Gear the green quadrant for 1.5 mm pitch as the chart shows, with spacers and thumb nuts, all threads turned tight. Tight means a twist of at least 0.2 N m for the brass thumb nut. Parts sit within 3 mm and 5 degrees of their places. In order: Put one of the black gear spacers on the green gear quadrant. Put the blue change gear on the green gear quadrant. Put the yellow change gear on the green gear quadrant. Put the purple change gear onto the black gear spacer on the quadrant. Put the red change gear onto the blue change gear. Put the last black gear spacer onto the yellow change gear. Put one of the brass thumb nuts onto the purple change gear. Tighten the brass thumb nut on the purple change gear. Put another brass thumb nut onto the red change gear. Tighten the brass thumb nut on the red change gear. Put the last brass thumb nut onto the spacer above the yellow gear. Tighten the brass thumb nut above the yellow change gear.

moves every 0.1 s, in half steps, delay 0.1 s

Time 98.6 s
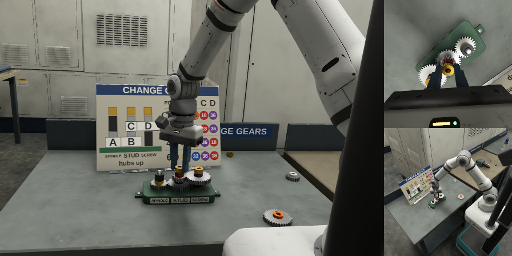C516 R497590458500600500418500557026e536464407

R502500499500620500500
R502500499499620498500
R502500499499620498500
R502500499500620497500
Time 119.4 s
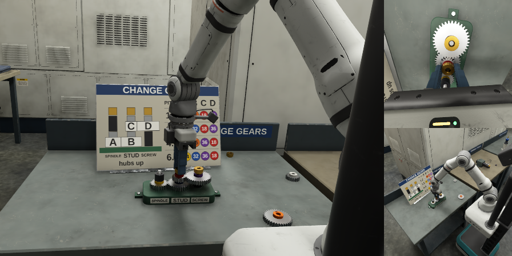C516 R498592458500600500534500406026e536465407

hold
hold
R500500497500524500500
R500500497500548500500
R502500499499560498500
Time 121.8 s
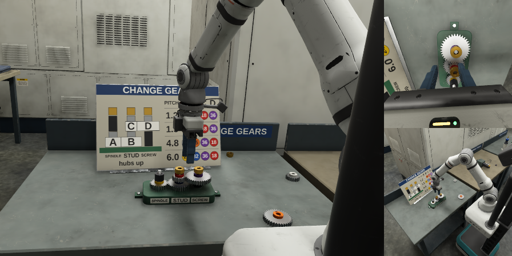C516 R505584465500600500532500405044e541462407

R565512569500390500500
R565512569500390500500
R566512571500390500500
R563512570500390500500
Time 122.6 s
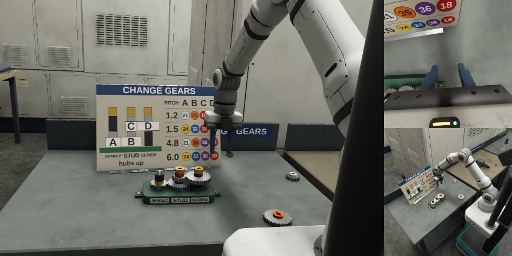C516 R531589493499600500596501527044e552471424

R549508568500390500500
R545508569500390500500
R539508568501390502500
R534508567501390502500
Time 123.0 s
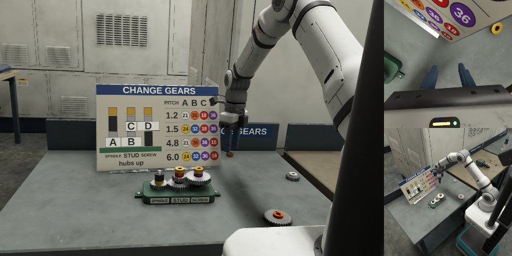C516 R541591509500600499542501591044e558481434

R527506564501390502500
R520504565503390500500
R513504565503390500500
R505502565501390502500
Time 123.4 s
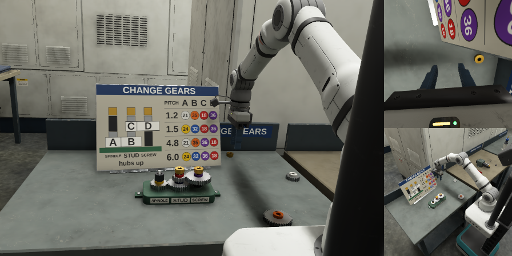C516 R546592520500600500477500597044e560488439

R497504564500390500500
R493506565500392500500
R491516563501392502500
R493528559501398502500
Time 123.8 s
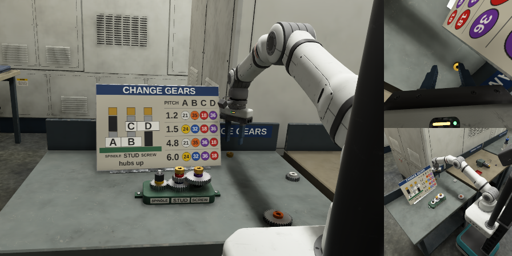C516 R545593533500600499416501555044e560502446

R496540542501424502500
R496542525501454502500
R498528511503480500500
hold
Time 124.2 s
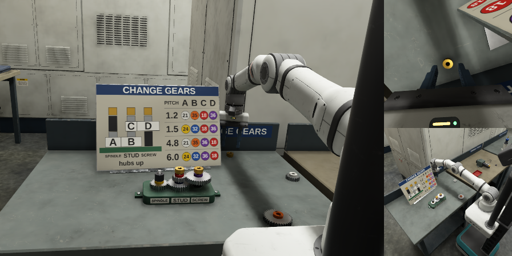C516 R544600541500600499401500511044e559520452

hold
R499498498500500500500
hold
hold
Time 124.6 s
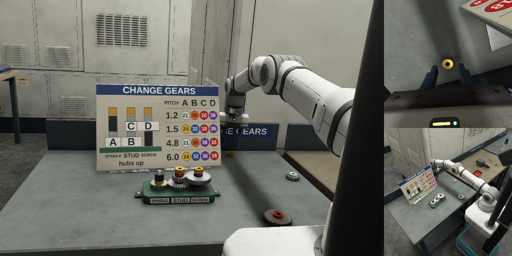C516 R544601541500600500400500510044e559521452

R500514500
R502530499500500500492
R502542499
R503536500
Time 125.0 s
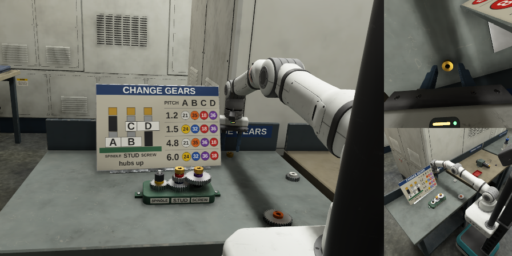C516 R544605541500600500400500510043e559523452

R500524500
hold
hold
R502498499500500500481
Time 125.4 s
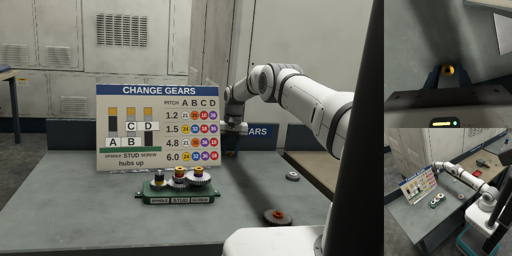C516 R544609541500600500400500510036e559526453

hold
hold
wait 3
R500476500
R500450500
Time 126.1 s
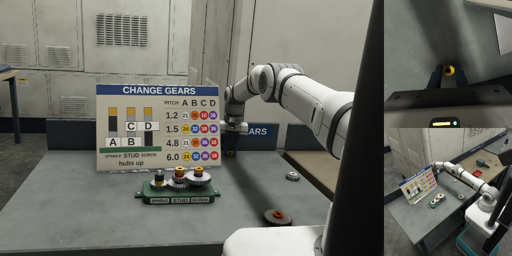C516 R545609541500600500400500510026e559526453

R503416498500504500500
R513398493500508500500
R535398487500524500500
R554416473500536500500
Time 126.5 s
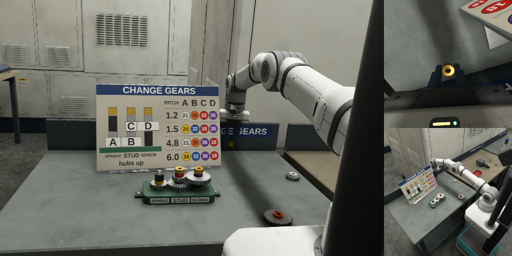C516 R545595541500600500401500512026e560517451

R541452443500534500500
R508482415500520500500
R467498400499502498500
R441500402499486498500
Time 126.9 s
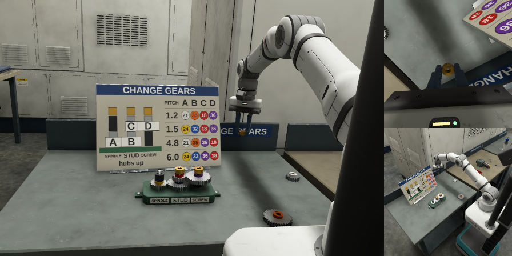C516 R552584531500600501405499532026e564495443

R425500406497476500500
R420500410498472501500
R419498413498470501500
R418498414500470500500
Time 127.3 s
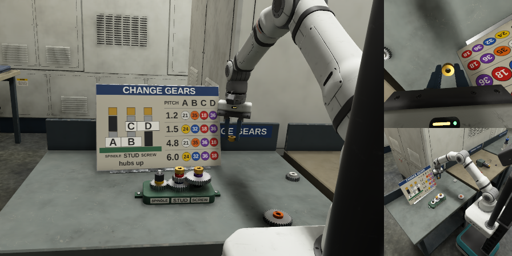C516 R539584512500600500402500519026e557480433

R418498414500470500500
R418498414498470501500
R418498414498470501500
R416500415500470500500
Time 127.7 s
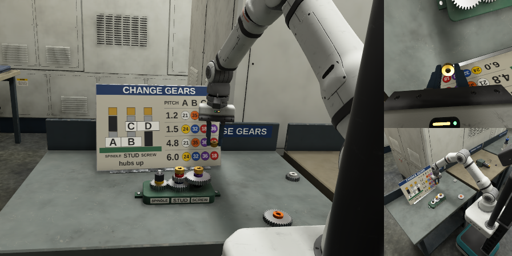C516 R522584495500600500400500498026e549472423

R416500415500468500500
R419498415498468501500
R419498415498470501500
R417498417500470500500
